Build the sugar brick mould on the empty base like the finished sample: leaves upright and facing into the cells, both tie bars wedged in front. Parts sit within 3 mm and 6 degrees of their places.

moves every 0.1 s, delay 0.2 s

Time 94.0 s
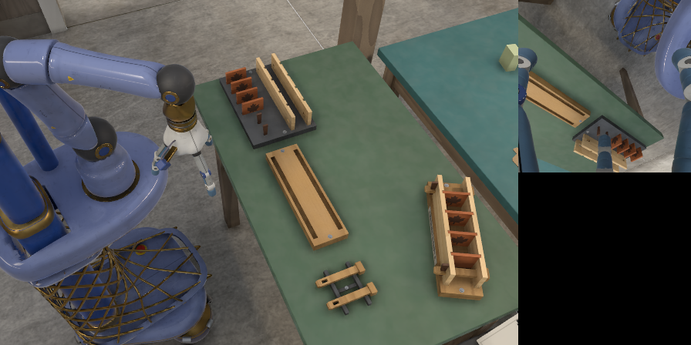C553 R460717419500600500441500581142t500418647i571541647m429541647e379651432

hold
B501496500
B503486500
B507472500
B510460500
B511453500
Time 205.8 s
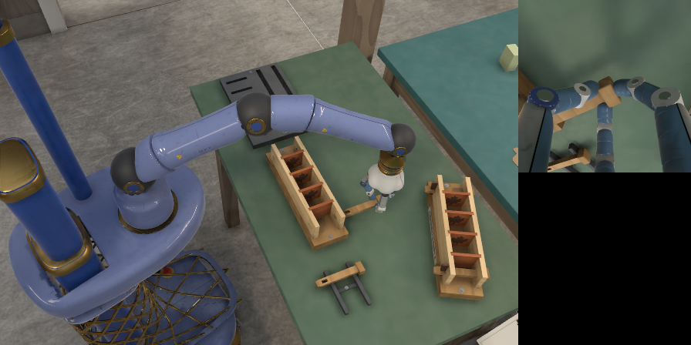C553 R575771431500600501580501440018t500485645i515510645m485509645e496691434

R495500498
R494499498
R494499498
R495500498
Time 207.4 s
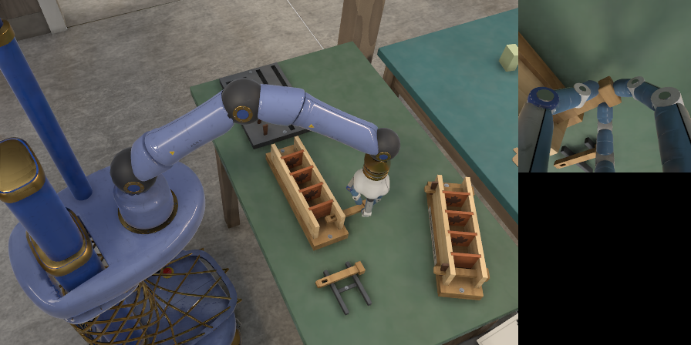C553 R566771427500600501580501440018t500485645i516510645m485509645e490681434

R495499498
R494499498
R494500498
R494500498
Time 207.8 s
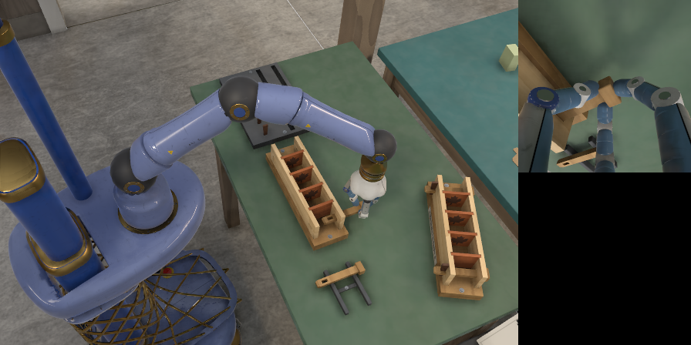C553 R563771426500600501580501440018t500485645i516510645m485509645e489679434

R494499498
R495499498
R495500497
R495500497
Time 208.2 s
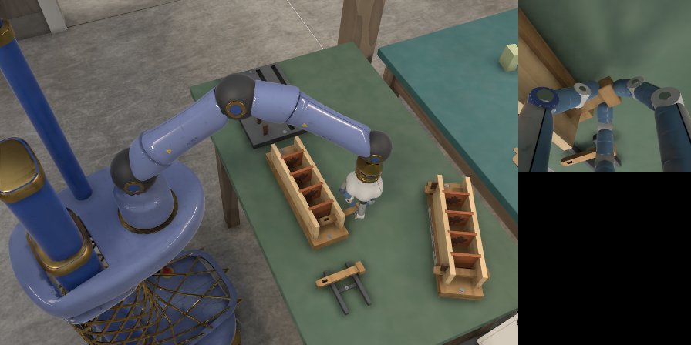C553 R561771426500600501580501440018t500485645i516509645m485509645e487677434

R494499498
R494499498
R495500498
R495500497
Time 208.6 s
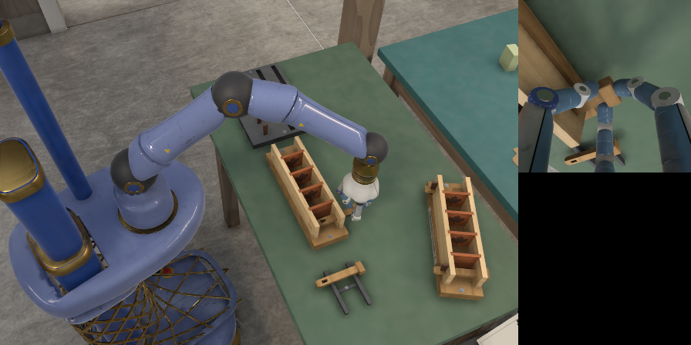C553 R559771425500600501580501440018t500485645i516509645m485509645e485676433

R495500498
hold
hold
hold
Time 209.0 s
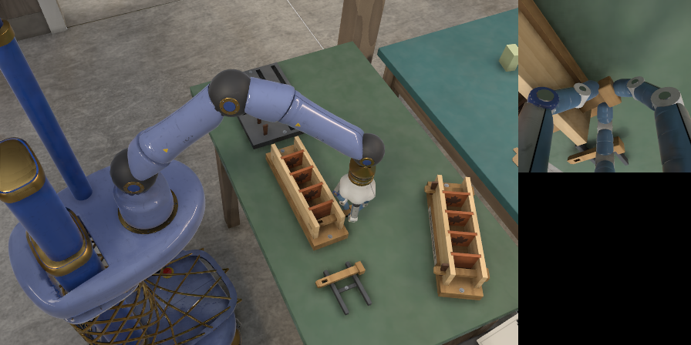C553 R557771424500600501580501440018t500485645i516509645m485509645e484674433

Rt500515492i479487486m521489487
Rt500505498i493496497m507497497
Rt500499500i501500500m499500500
Rt500499500i501501500m499501500
Rt500498500i501501500m499501500
Rt500498499i501501499m499501499
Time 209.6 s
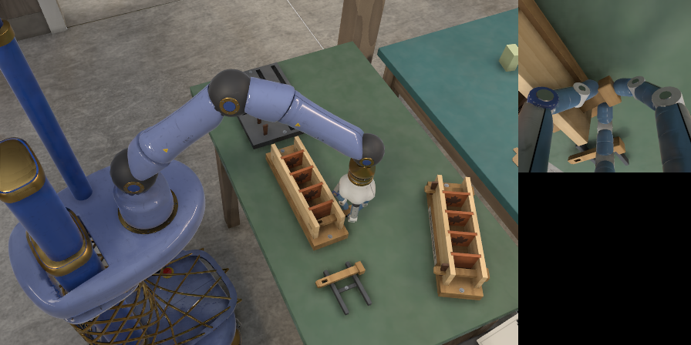C553 R557771424499600501580501440020t500484646i517510646m485509646e484674433

Rt500493500i505503500m495503500
Rt500490500i507504500m491505500
Ri506503501m493504501
Rt500495501i503501501m496502501
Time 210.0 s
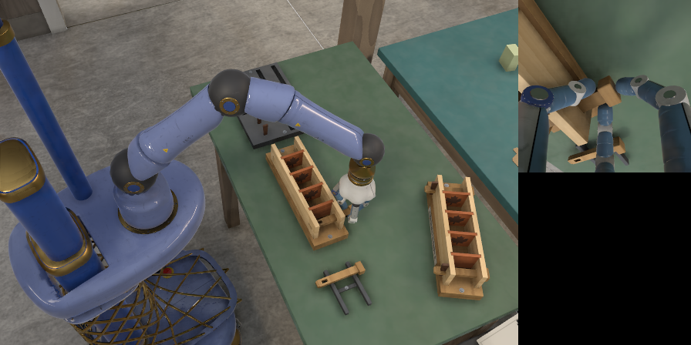C553 R557771424499600501580501440029t500479646i520512646m481512645e484674433

hold
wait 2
R501500500499500500500
R508500502498500504500
R516501506496501508500
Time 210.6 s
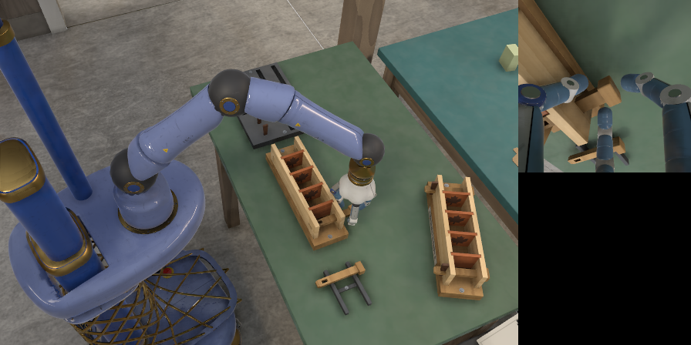C553 R557771424499600501580501440041t500472647i524514647m476515647e484674433

R523503508494501513500
R525504507493501515500
R521504499493502514500
R516504490495502511500
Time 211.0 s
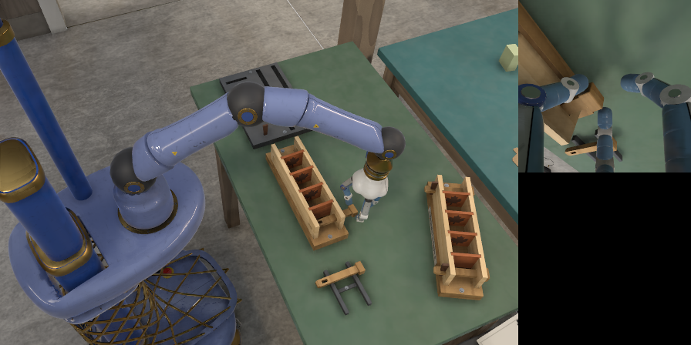C553 R563772426485599495579508439041t500472647i524514647m476515647e492685435

R505503486497501508500
R491503485
R483501488
R483499492
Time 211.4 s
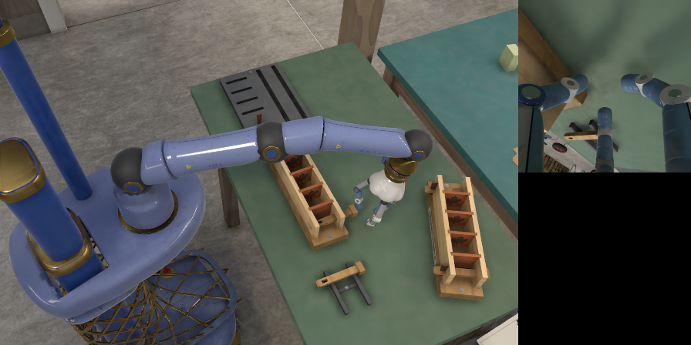C553 R568773422471595489576516437041t500472647i524514647m476515647e504711431

R488499494
R491499496
R493499498
hold
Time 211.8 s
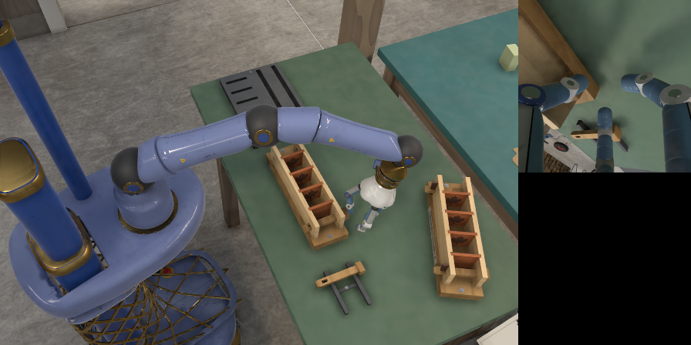C553 R561773418471595489576516437041t500472647i524514647m476515647e500699433

R500499500
R502499500
R505498501
R506496503
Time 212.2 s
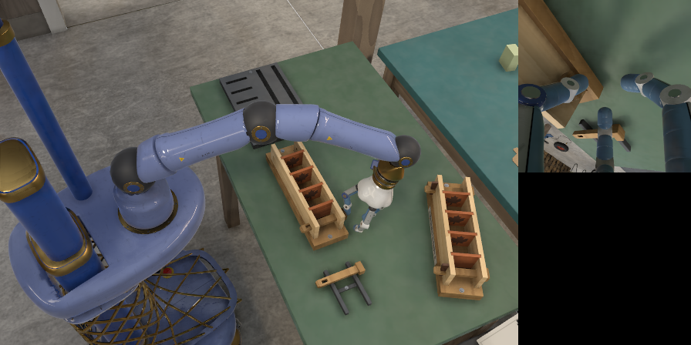C553 R560773418471595489576516437041t500472647i524514647m476515647e499697433

R505496503
hold
hold
hold
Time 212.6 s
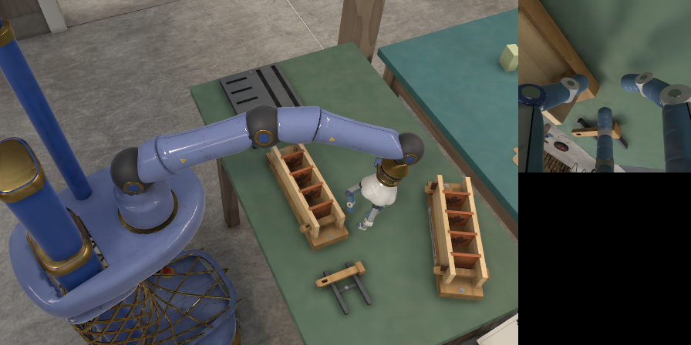C553 R563772419471595489576516437041t500472647i524514647m476515647e500699432

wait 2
R500491498500500499500t500501500i499500500m501499500
R500483494501500498500
R497479480502500494500
R494483466503500491500
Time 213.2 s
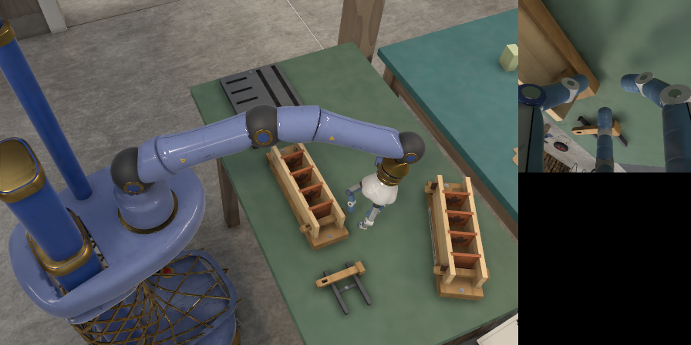C553 R563769419472595489576515437040t500472647i524514647m476514647e500699432

R492493453505500488500
R492505447505500487500
R493510449505500487500
R494511457504500489500
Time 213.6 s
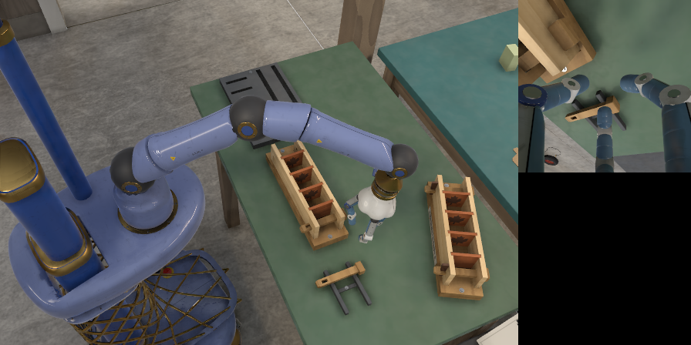C553 R561765403486599495577508437039t500473647i524514647m476514647e494686426

R495512470502500493500
R497511483501500496500
R499507493
hold
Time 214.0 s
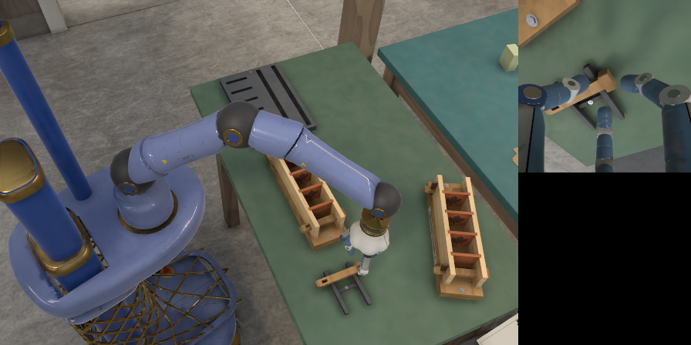C553 R559770388499600500578501437039t500473647i524514647m476514647e488680417

hold
hold
hold
R499508499
R499516499
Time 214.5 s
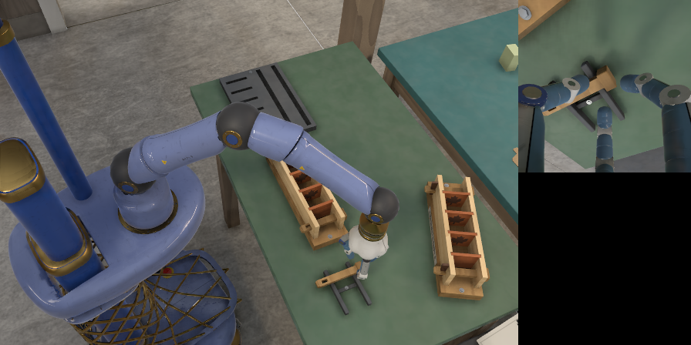C553 R559771387500600500578500437039t500473647i524514647m476514647e488680416

R499518499
R500515500
R500509500
hold
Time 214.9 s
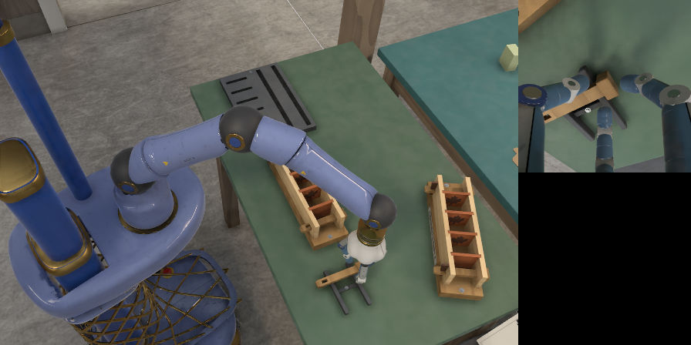C553 R558777386500600500578500437039t500473647i524514647m476514647e489682415

R500500500
Rt500503500i497498500m502499500
Rt500505500i496497500m504498500
Rt500505500i495497500
Rt500505500i495497500m504497500
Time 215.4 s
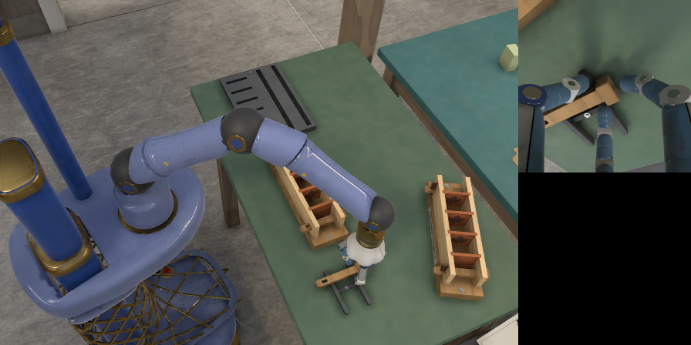C553 R558779386500600500578500437038t500473647i523514647m477514647e490683415

Rt500505500i495497500m504497500
Rt500505500i495497500m504497500
Rt500505500i495497500m504498500
Rt500501500i499500500m502499500
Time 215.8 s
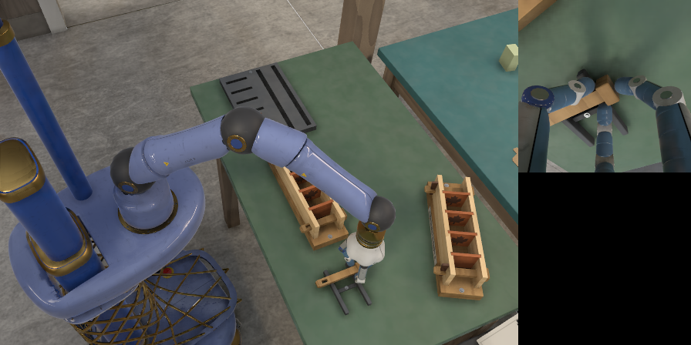C553 R558779386500600500578500437026t500480647i518510647m481511647e490683415

Rt500510495i487492493m512494494
Rt500519489i476486483m523487485
Rt500525485i468481475m531483477
Rm529484479
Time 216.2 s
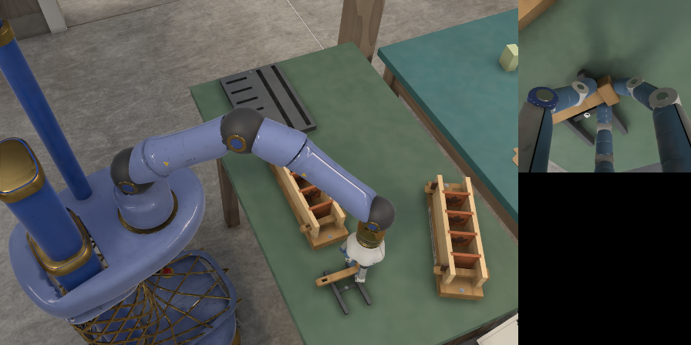C553 R558779386500600500578500437021t500482647i516510647m483509647e490683415

hold
Rm529485480
Rt500522487i470481477
R500498500
R500490500
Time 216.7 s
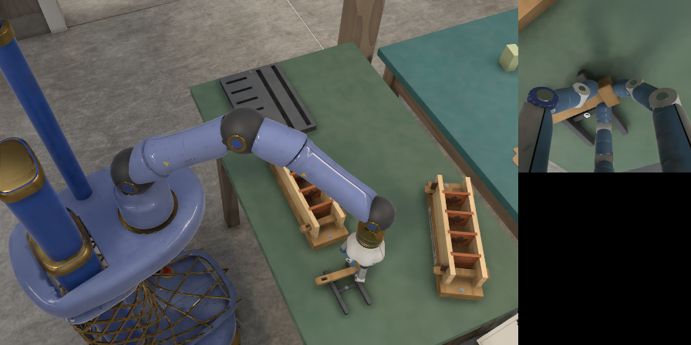C553 R558779386500600500578500437017t500484645i515509646m485508645e490683415

R501479502
R506467508500499500500
R514462517
R527473530501499500500
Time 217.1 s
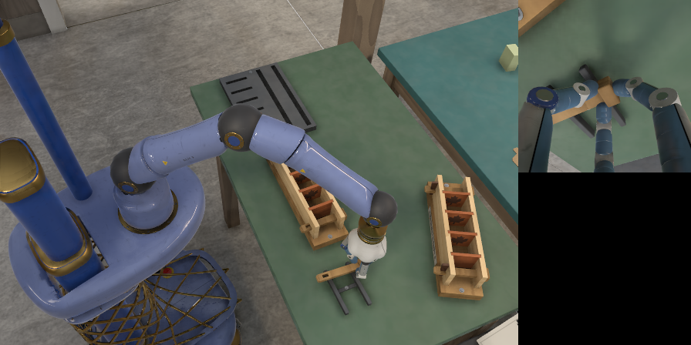C553 R559773387500600500578500437017t500484646i515509646m485508645e489681416

R536490542501499500500
R540500548m529486480
R537502552500499499500
R528503556
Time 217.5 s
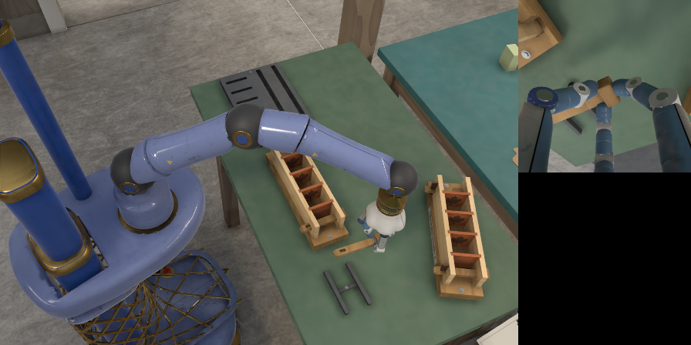C553 R571764401500600500579500439017t500484646i515509646m485508645e492684420

R516504560501499499500
R500504561501498499500
R488505561
R479505560500499499500
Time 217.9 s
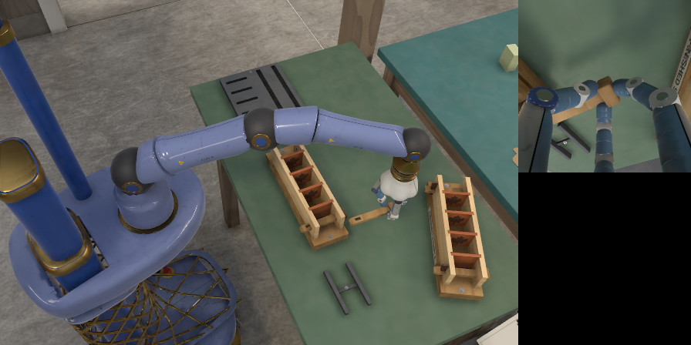C553 R581765424500600501580500440017t500484645i515509646m485508645e499697428

R476505558
R474505557501499500500
R474505558501499500500i470481476m529487480
R475506558501499500500
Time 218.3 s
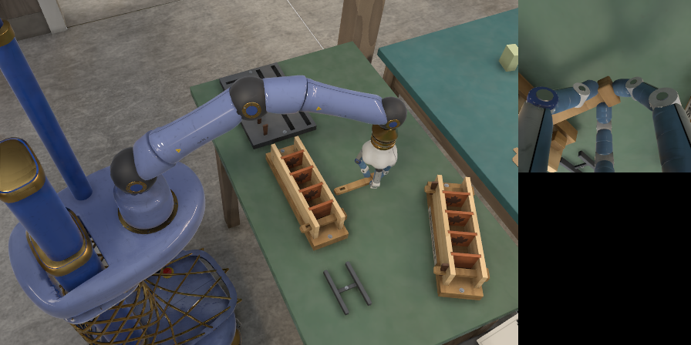C553 R572767450502600500581499441017t500484645i515509646m485508645e493687442

R475506557500499500500
R477505553500499500500
R479504547
R484503535
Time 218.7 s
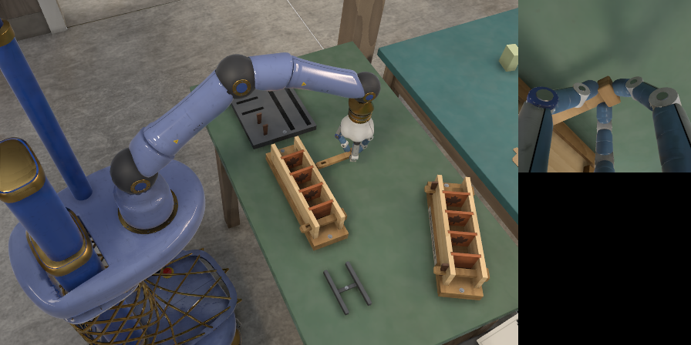C553 R562770474502600501582499442017t500484645i515509646m485508645e486682454

R490502523
R495501511
R498501504501499500500
R500500500
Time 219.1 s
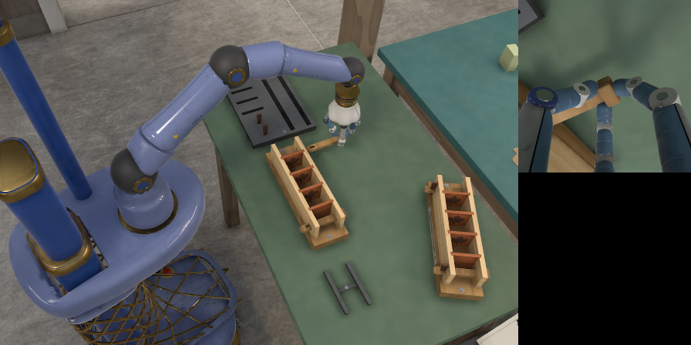C553 R556771487502600501582499442017t500484645i515509646m485508645e482682461

hold
hold
hold
R499500499500501500500
R497500498499503501500
